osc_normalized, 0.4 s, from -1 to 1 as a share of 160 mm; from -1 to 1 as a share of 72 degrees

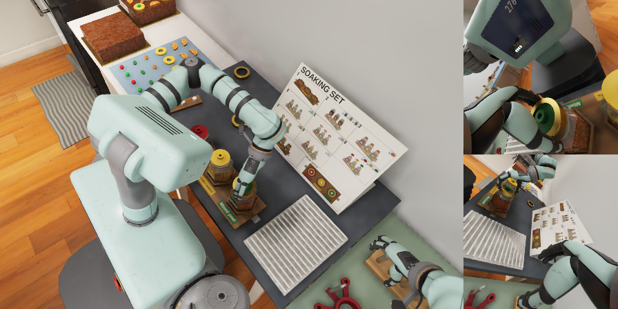R 442 -371 1053, 0 0 -100, 51 86 0, 67, tips 13 0 104, 20 79 106, 6 79 106. L 339 4 968, 0 0 -100, 89 46 0, 68, tips 13 -1 105, 20 -82 106, 5 -81 105. Base. Camera 65 -275 1745, 33 42 -84, 81 -59 2

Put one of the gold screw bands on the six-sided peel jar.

[0.000, 0.000, 0.000, 0.000, 0.000, 0.000, -0.66, 0.000, 0.000, 0.000, 0.000, 0.000, 0.000, 0.000, 0.000, 0.000, 0.000, 0.000, 0.000, 0.000, 0.000, 0.000, -0.86, 0.003, 0.039, 0.000, 0.001, -0.005, -0.001, 0.004, -0.018, 0.000, 0.000, 0.000, 0.000]
